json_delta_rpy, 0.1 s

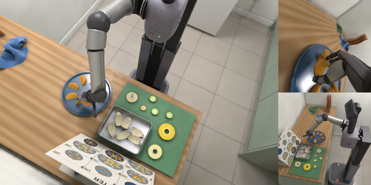R 538 -174 56, -14 1 -99, 17 -98 -3, 37, tips 13 6 104, 12 74 105, 5 38 54, -9 36 49. Base. Camera 800 160 1016, -42 -11 -90, -44 89 10

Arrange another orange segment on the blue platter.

{"arm": {"position": {"x": 0.5, "y": 1.6, "z": 0.4}, "rotation": {"roll": -0.8, "pitch": -2.5, "yaw": -7.2}, "grip": 0.27}}
